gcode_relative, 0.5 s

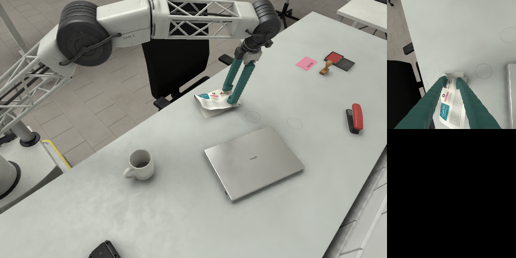R 526 1002 797, -22 13 -97, 86 -44 -25, 42. Camera 943 306 1535, -41 45 -79, 70 71 4

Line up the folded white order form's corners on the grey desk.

G91 G1 X-4.8 Y-7.6 Z25.8 A0.5 B-6.1 C-0.6 S42.0
